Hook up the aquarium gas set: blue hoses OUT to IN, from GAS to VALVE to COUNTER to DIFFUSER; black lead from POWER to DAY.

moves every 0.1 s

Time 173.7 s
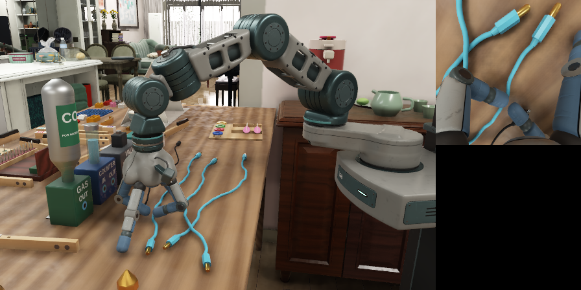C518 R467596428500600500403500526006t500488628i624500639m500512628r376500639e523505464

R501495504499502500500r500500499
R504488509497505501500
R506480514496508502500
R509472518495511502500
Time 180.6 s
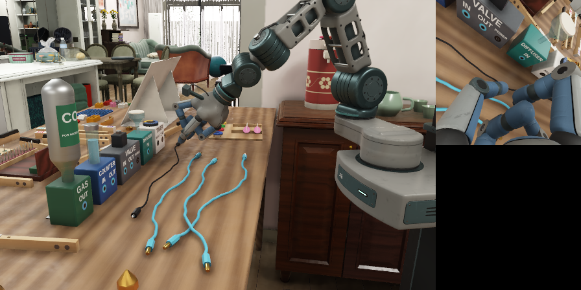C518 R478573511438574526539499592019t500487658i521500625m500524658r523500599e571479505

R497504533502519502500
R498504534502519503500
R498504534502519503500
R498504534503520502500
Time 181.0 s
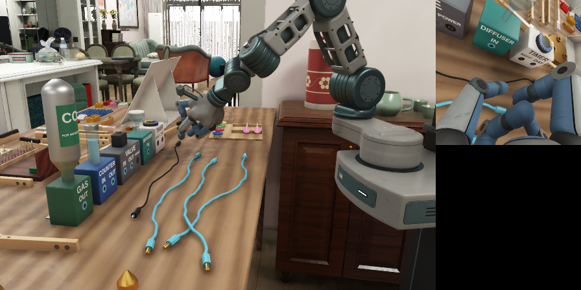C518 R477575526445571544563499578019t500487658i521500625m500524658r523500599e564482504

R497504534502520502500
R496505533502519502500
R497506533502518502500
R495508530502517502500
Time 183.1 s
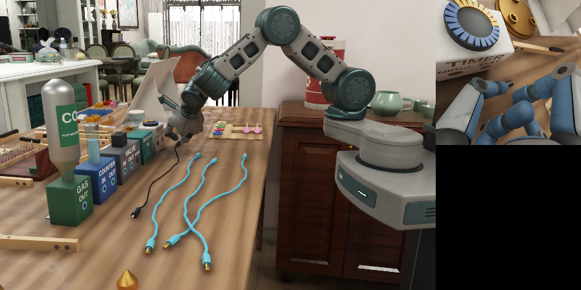C518 R469586555475568569593498537019t500487658i521500625m500524658r523500599e537499504

R491512511501503499500
R496511508501502500500
R498509504500501500500
R499506502
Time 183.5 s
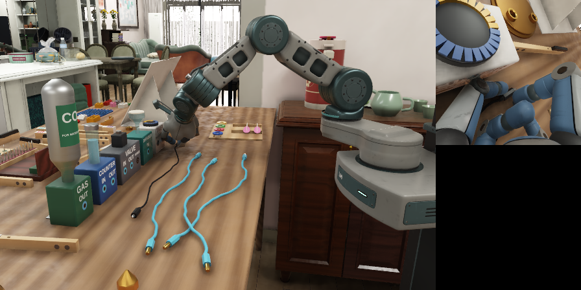C518 R466590559478567571594496533019t500487658i521500625m500524658r523500599e531504505

R500504501
Rt500499500
hold
hold
Rm500494501
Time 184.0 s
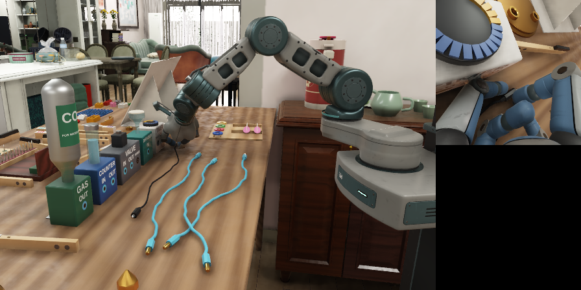C518 R466591559478568570594496533019t500486657i521500625m500524658r523500599e531505505

hold
Rm500494500
Rm500494500
Rm500494500
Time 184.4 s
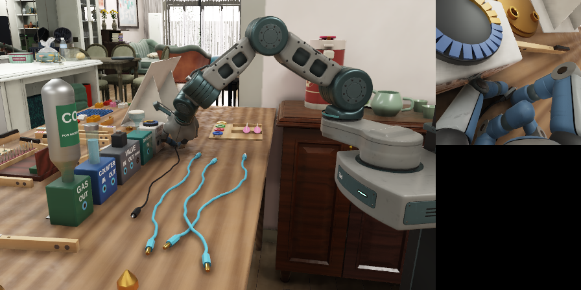C518 R466591559478568570594496533013t500486657i521500625m500518659r523500599e531505505

Rm500494500
Rm500494500
Rm500494500
Rt500501500m500492498
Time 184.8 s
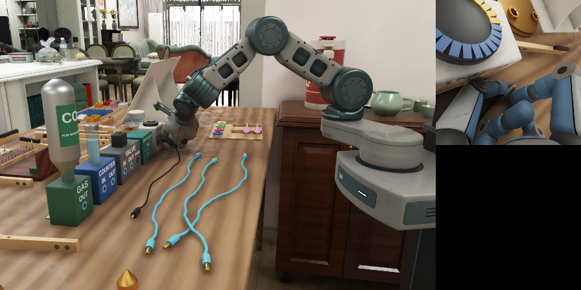C518 R466591559478567570594496533010t500485658i521500625m500515660r523500599e531505505

Rt500502500m500488495
Rt500504499m500487493
Rt500505498m500488494
R500501500
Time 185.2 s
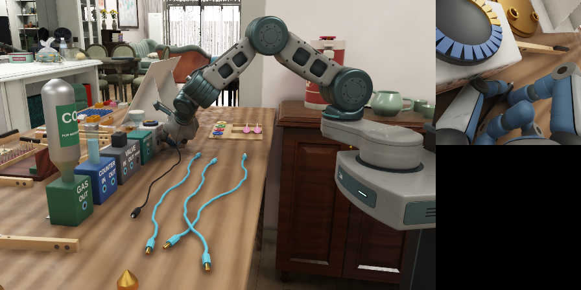C518 R466591559478567570594496533007t500484659i521500625m500510659r523500599e531504505

hold
hold
R501501500
R503501501500501500500
R507501501500502500500
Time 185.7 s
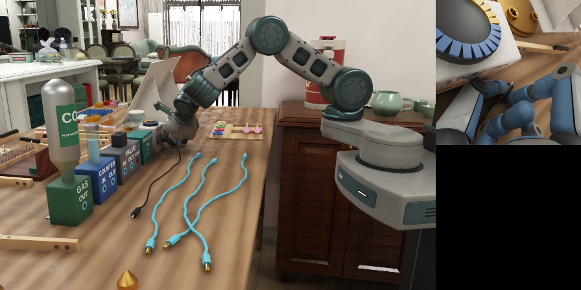C518 R467591559478567571594497533007t500484659i521500625m500510659r523500599e531504505

R512501502500504501500
R516501502499505501500
R520501503499508500500
R523501503499511500500
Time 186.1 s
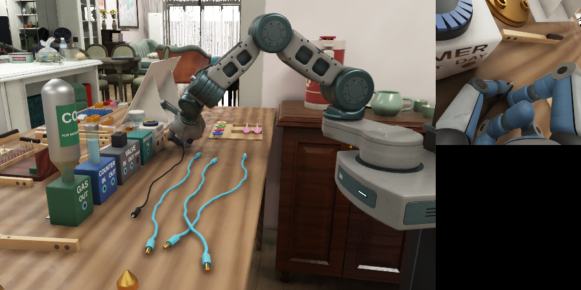C518 R473591560483568572597499524006t500484659i521500625m500509658r523500599e533503505

R525501502499514500500
R528501502499516500500
R530501502499517500500e501503500
R532501501499517500500
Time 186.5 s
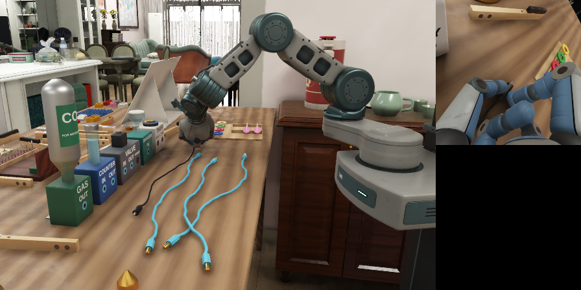C518 R485591560498569573600500503006t500484659i521500625m500509658r523500599e534503504

R534501499499515500500
R535501497499513500500
R537501496499512500500
R538501496499511499500
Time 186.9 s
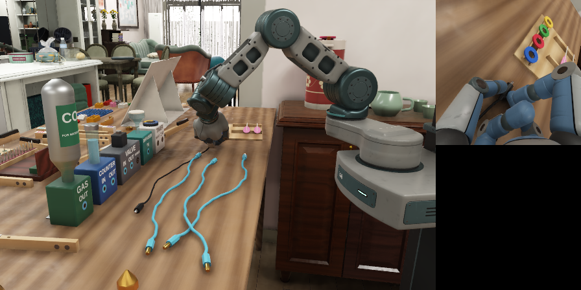C518 R499591559510570571599501485006t500484659i521500625m500509658r523500599e538500505

R538501495499511499500
R538501494499510499500
R538501495499510499500e516495502
R537501495499510499500
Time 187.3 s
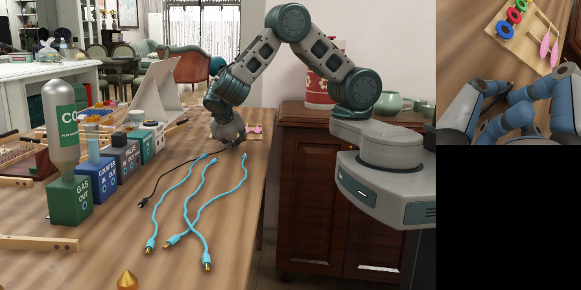C518 R513591557518570569596501474006t500484659i521500625m500509658r523500599e544497505

R534501495499509499500
R529501496499508499500e524512502
R523501497499507499500e519511502
R514502498e510505501
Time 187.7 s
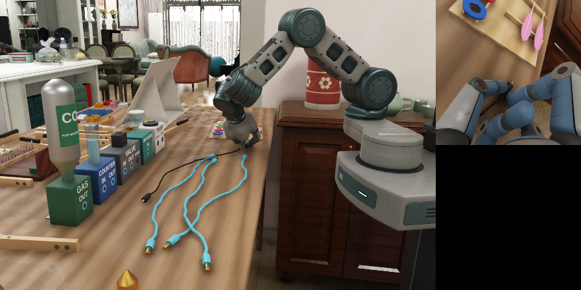C518 R525591555526571566593500463006t500484659i521500625m500509658r523500599e554500506

R507501499500502500500e504502500
Re501501500
hold
R501502501
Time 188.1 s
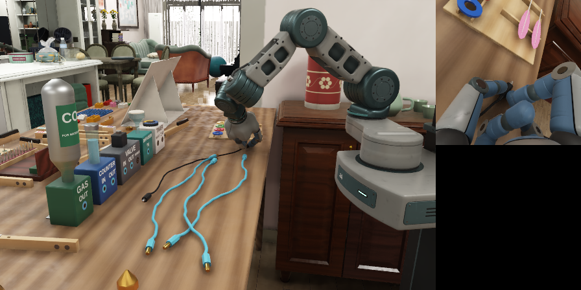C518 R526591554527571566592501462005t500484659i521500625m500508658r523500599e555500505

hold
hold
R502502501
R504502500
R508502500499499499500
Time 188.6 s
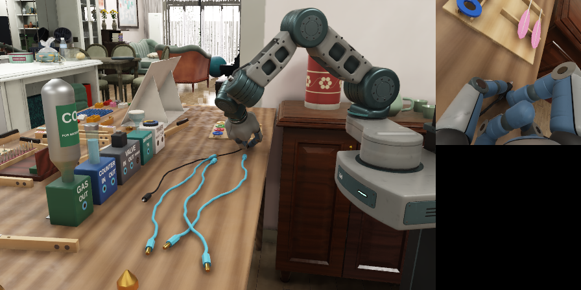C518 R527591554526571566592501462005t500484659i521500625m500508658r523500599e555500505

R512502499499498499500e515501499
R517502498499496500500e521500498
R521502498499496500500e525496498
R523502498499496499500e525497497
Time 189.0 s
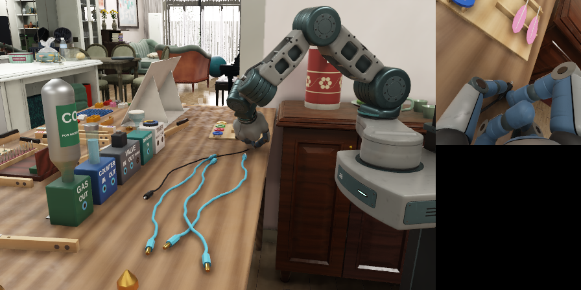C518 R533591553522571566594501467005t500484659i521500625m500508658r523500599e563499505

R523502498499496499500e525495497
R521502498499496500500e522495497
R517502498499496500500e518496497
R514503498499497499500e514498497
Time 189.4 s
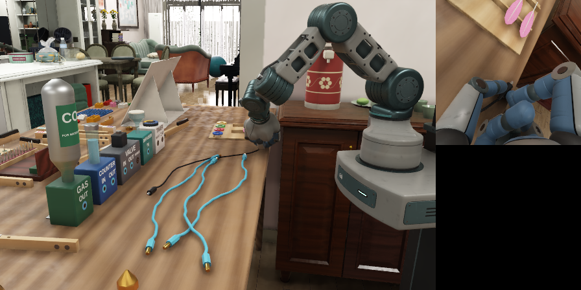C518 R540591552518572567596501473005t500484659i521500625m500508658r523500599e572497503

R511503499500498499500
R507503499
R504503500
R503503500499500499500
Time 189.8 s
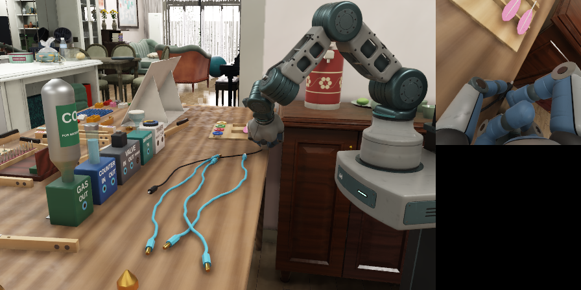C518 R542591552517571568597501474005t500484659i521500625m500507658r523500599e575496502

Rt500505497m500504500
Rt500507496m500506500
Rt500509495m500506500
R502502501t500508496
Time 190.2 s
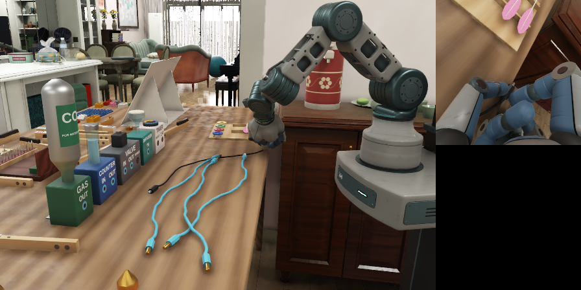C518 R542591552517572567597501475007t500488656i521500625m500514658r523500599e575496502

Rm500498499
Rt500503500m500492498
hold
hold
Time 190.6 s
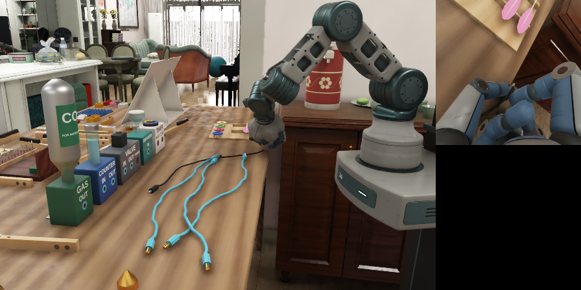C518 R542591552517572567597501475006t500489657i521500625m500514659r523500599e575496503

Rt500495502m500491497
Rt500493502m500491497
R501502501500500500500t500492502m500490496
R500502500500500502500m500490496e505503498
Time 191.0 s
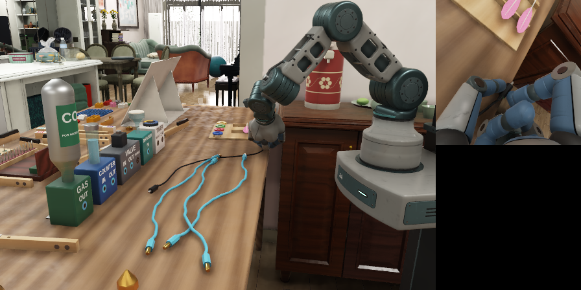C518 R543591552517572567597501475008t500481659i521500625m500508657r523500599e575496502

R500502500501500504500t500503499m500492496e510506495
R501502500501500504500t500509497m500495497e510505495
Rt500515495m500498498e506503497
R500501500500500501500t500518492m500500499
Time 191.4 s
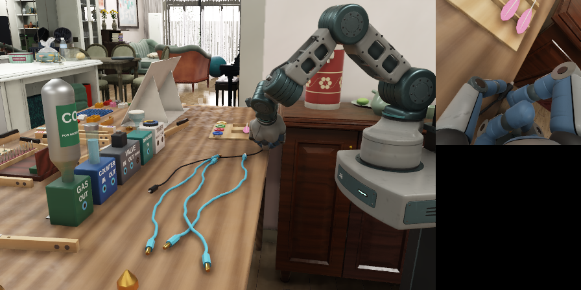C518 R542591552514572568597505475007t500484659i521500625m500510658r523500599e579497501

Rt500519491m500500498
Rt500518490
Rt500513493m500491495
Rt500505497m500488495
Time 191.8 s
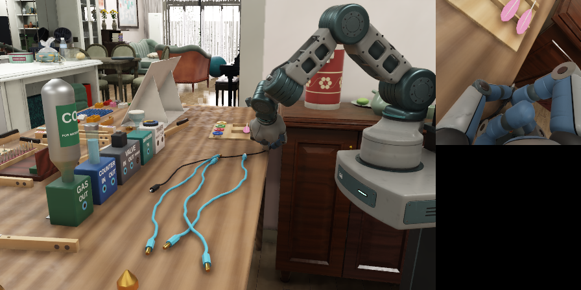C518 R542591552514572568597506475004t500495654i521500625m500518660r523500599e579497501

hold
hold
hold
R500502501499500498500
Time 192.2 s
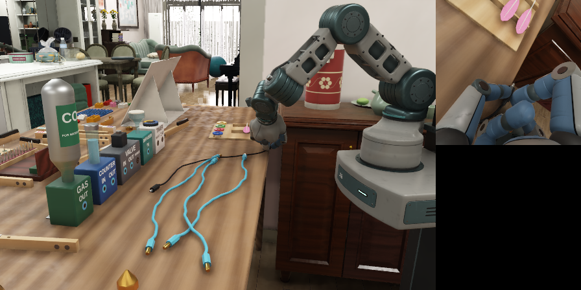C518 R542591552514572568597506475005t500493654i521500625m500517660r523500599e579497501

R500502501499500496500
R499501501498500492500
R499500501497500489500
R499499501496500487500
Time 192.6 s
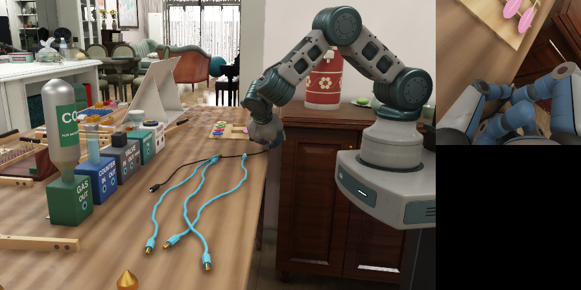C518 R542591552522572566597493475003t500494654i521500625m500515659r523500599e575499502

R499499500497500487500t500489505
R499499500497500487500t500481507
R498499500497500488500t500478508m500492496
R499499501497500490500t500490503m500494497
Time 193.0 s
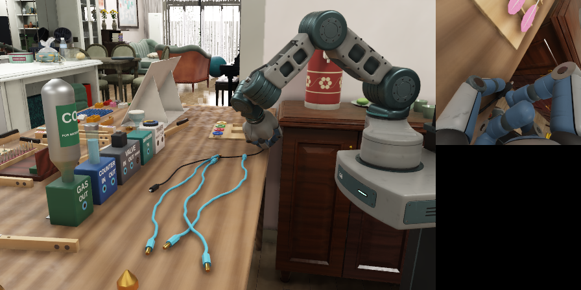C518 R542590552535569563594475476008t500478660i521500625m500505655r523500599e567501504

R499500501498500494500t500502500
R499501501499500497500t500510497
Rt500517494
Rt500512495
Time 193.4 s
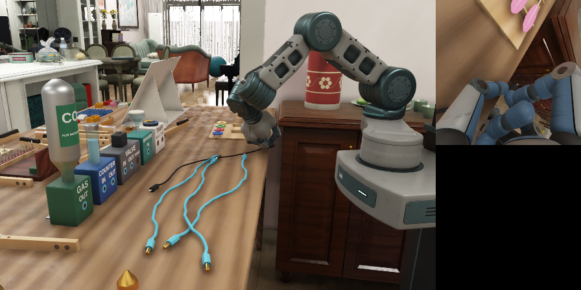C518 R542590552537569562593471476000t500489657i521500625m500504654r523500599e564502504

Rt500502499
Rt500498500
Rt500498500m500506500
Rt500499500
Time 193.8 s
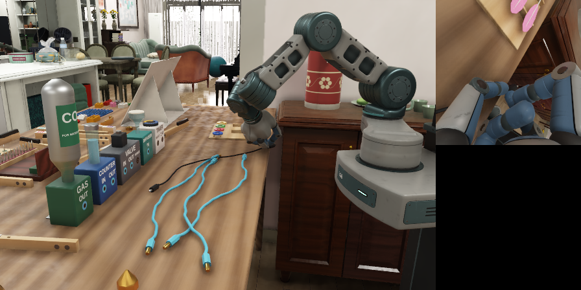C518 R542590552537569562593471476000t500487657i521500625m500507654r523500599e564502504

Rt500499500m500507501
Rm500509503
Rm500510503
hold
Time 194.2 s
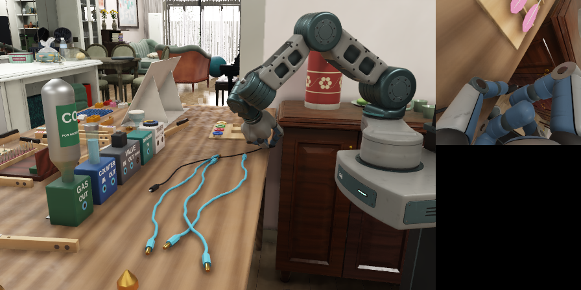C518 R542590552537569562593471476012t500486657i521500625m500517657r523500599e564502504

hold
hold
hold
hold
R500497500499501500500
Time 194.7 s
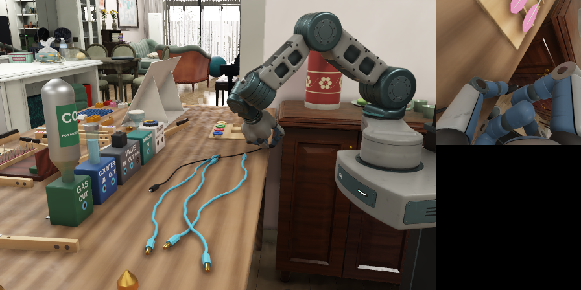C518 R542590552538569562593471476014t500486657i521500625m500520657r523500599e564502504

R500494500497501501500
R499490500494502502500
R499487500490502503500
R497489500487503504500
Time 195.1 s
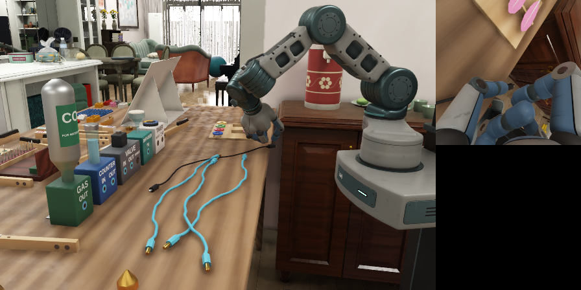C518 R541586552537576553593472477015t500486657i521500625m500520657r523500599e567498507

R496492499485504505500
R495494499484505505500
R495495499483505505500
R495495500484504506500
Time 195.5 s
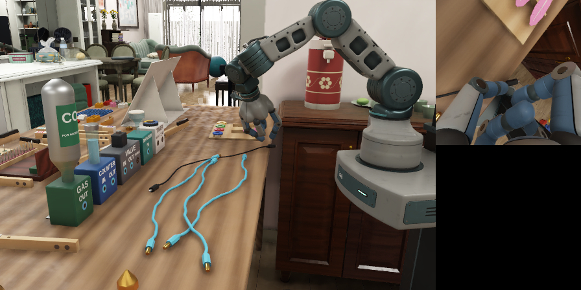C518 R539584551534589532593473477015t500486657i521500625m500520657r523500599e573494514

R496495500485504506500
R497496499488503504500
R498497500492502502500
hold
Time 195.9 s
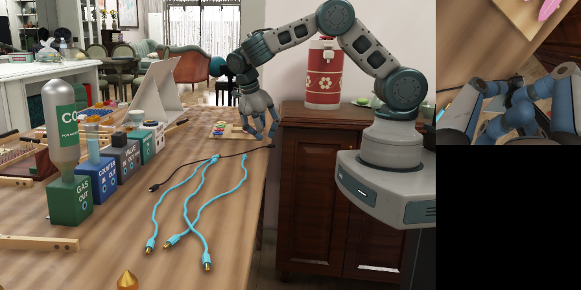C518 R538582550531594517594474477015t500486657i521500625m500520657r523500599e578493519

hold
hold
hold
hold
R500501500498493499500
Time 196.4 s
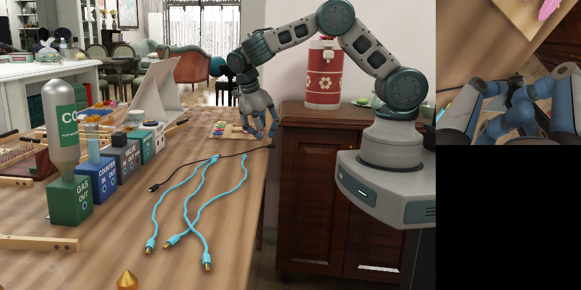C518 R538582550530594517594473478015t500486657i521500625m500520657r523500599e578493520

R500501499495485498500
R500500499492476496500
R500500500490468494500
R500501501487460493500e500496502
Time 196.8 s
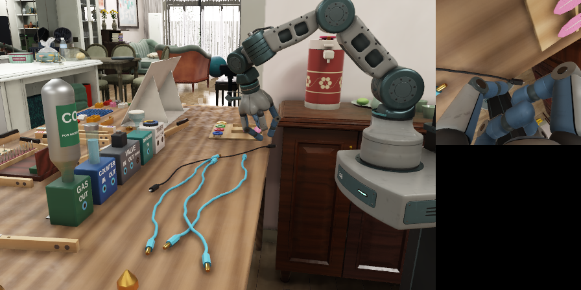C518 R538583550530594517592467519015t500486657i521500625m500520657r523500599e578491520

R500501500485454492500
R500500500484451492500
R499500500484450491500
R500501500484450491500
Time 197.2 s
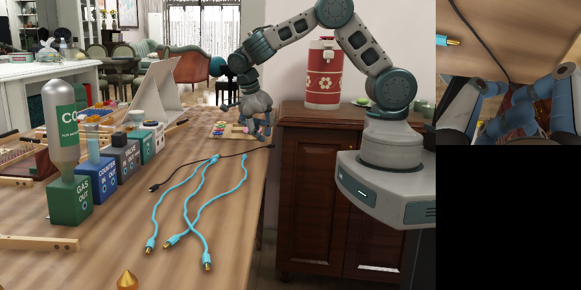C518 R538583550530594517551469580015t500486657i521500625m500520657r523500599e577488521

R500501500484450491500
R500501500484451491500
R500501500484451491500e498498501
R500500499484450491500
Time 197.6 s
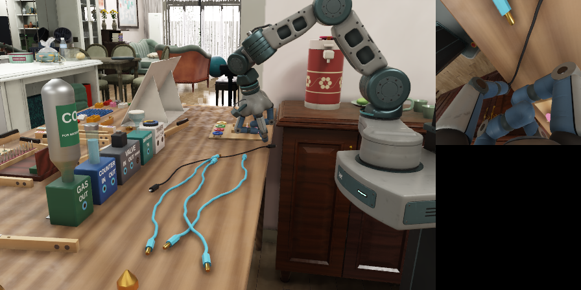C518 R538583550530594517481488597015t500486657i521500625m500520657r523500599e576486522

R501500500484450491500
R500501500484451491500
R499501500484451491500
R500501500483450491500
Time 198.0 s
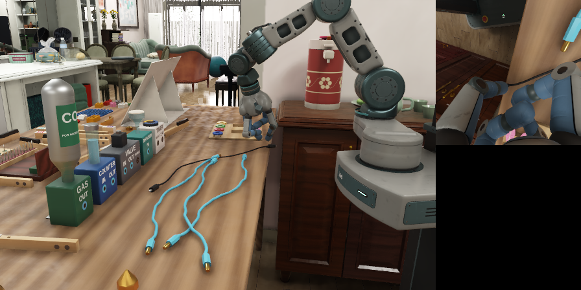C518 R538584550530594517421514560015t500486657i521500625m500520657r523500599e576484522

R500501500483450491500e501499501
R500501500484450491500
R500500500484451492500
R499500500484451491500
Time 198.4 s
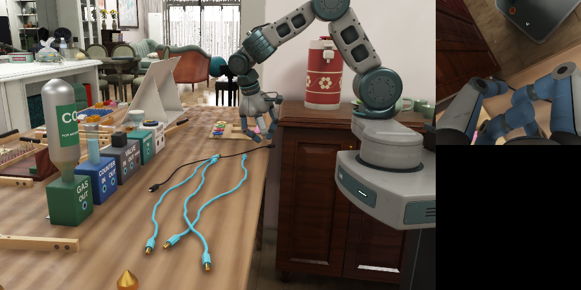C518 R538584550529594516406531489015t500486657i521500625m500520657r523500599e575483523

R500501500484450491500
R500501500484450491500
R500501500484450492500e501500500
R500501500484450492500
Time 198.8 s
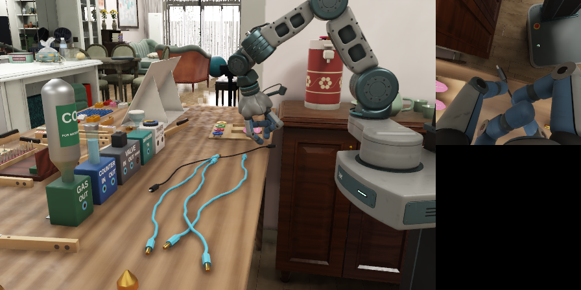C518 R538585550530594516444531423015t500486657i521500625m500520657r523500599e574482523

R501500500485450491500
R500500499485450491500
R500501500484452491500
R500501500486457492500
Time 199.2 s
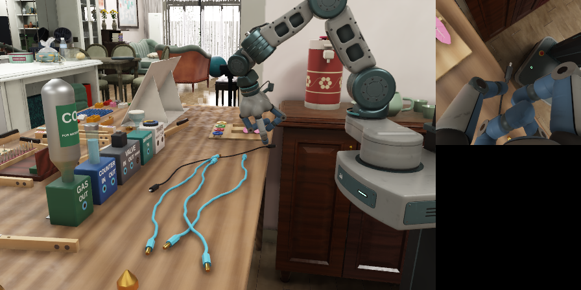C518 R538585550530594516511513402015t500486657i521500625m500520657r523500599e573482523

R500501500488463494500
R499500499491471496500
R500500500494480497500
R500500500497489498500
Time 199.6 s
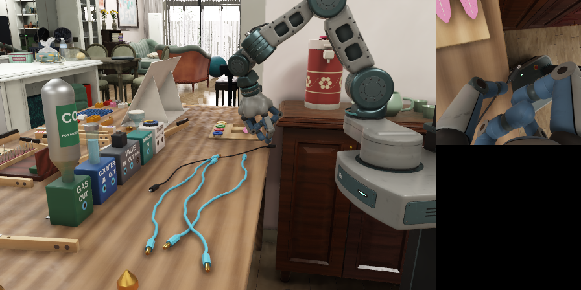C518 R538585550530594517548501412015t500486657i521500625m500520657r523500599e573481523

Re502503500
hold
hold
hold
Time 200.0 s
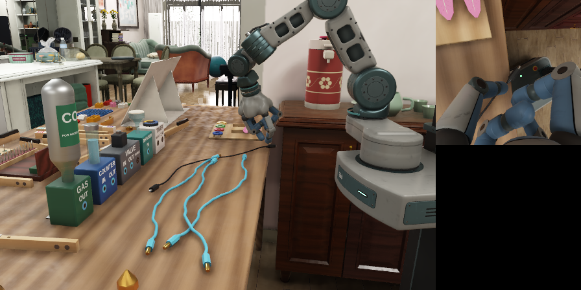C518 R538585550530594517549500413015t500486657i521500625m500520657r523500599e573482523

Rt500494500
hold
hold
hold
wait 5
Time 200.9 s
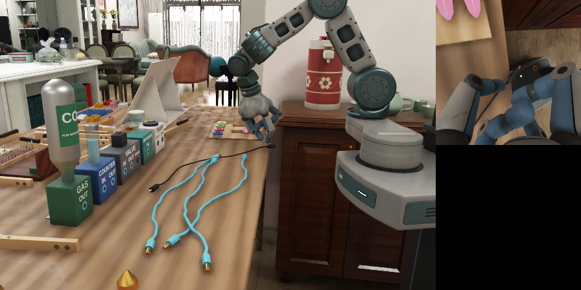C518 R538585550530594517549500413021t500480657i521500625m500520657r523500599e573482523

hold
R501501500502500499500
R502501501505500498500
R503502500508500496500
R505503500512501495500
